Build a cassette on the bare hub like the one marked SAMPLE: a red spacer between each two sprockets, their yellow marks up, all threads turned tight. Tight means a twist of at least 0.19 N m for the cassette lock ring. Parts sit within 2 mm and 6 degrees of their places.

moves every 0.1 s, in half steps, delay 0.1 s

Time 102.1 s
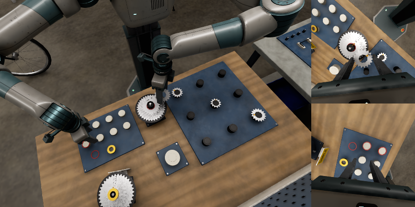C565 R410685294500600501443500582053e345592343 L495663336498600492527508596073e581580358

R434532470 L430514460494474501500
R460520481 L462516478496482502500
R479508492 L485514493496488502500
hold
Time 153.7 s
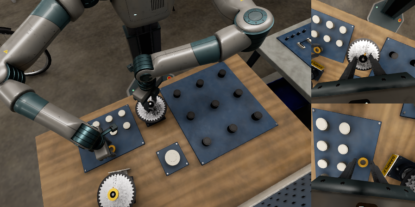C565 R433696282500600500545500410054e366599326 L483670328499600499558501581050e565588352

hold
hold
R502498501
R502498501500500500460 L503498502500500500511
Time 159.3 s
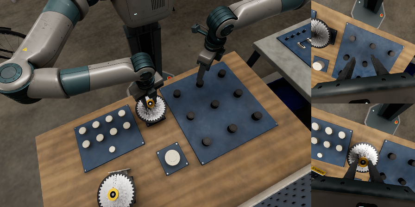C565 R483667329500600500592500539039e400587311 L544653357500600499558500582061e621574390

R500500500498626499500
R500500500501626498500
R500500500499626497500
R500500500498626499500
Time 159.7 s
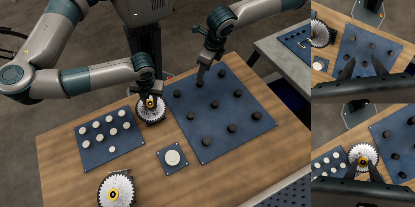C565 R483667329500600500593500463039e400589311 L544653357500600499558500582061e621574390

R500500500498626499500e497514501
R499498502500460500500
hold
hold
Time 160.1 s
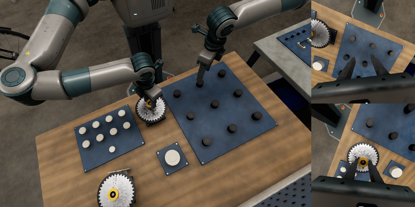C565 R483667329500600500581500442039e400590311 L544653357500600499558500582061e621574390

hold
hold
R499498502500520500500
R499498502500546500500
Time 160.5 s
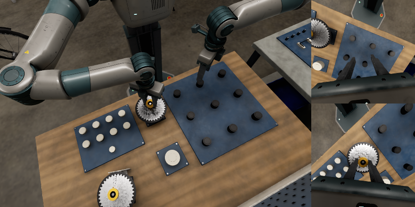C565 R483667329500600500592500460039e400589311 L544653357500600500558500582061e621574390

R500498500500582500500
R500498500500608500500e500508500
R500498500500624500500
R500498500498630499500
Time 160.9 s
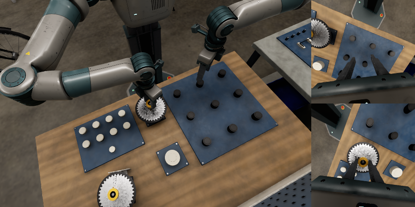C565 R483667329500600500552500415039e400591311 L544653357500600499558500582061e621574390

R500498500498632499500
R498498499499632497500e498516503
R497498501499630497500
R497498501498630499500
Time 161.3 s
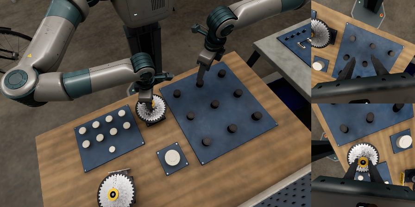C565 R483667329500600500473500404039e399594312 L544653357500600499558500582061e621574391

R497498501500630500500e499514502
R497498501500632500500
R497498501500632500500
R497500501500630500500e497510501
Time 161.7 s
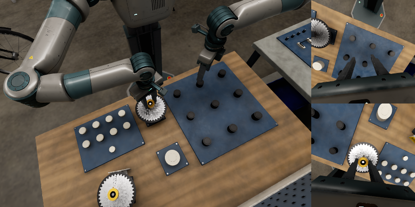C565 R483667329500600500417500444039e399596312 L544653357500600499558500582061e621574391

R497500501500630500500
R497500501498630499500
R497500501498632499500
R499500502500628500500
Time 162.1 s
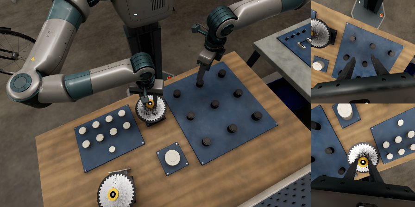C565 R483667329500600500402500522039e399598312 L544653357500600499558501582061e621574391

R499500502498608499500e499514502
R499498502498582499500
R499498502498548499500
hold
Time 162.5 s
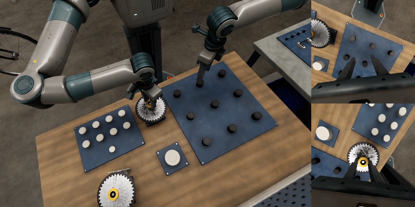C565 R483667329500600500434500575039e399601313 L544653357500600499558500582061e621574390

hold
hold
hold
R499500502500478500512
R499500502500452500500
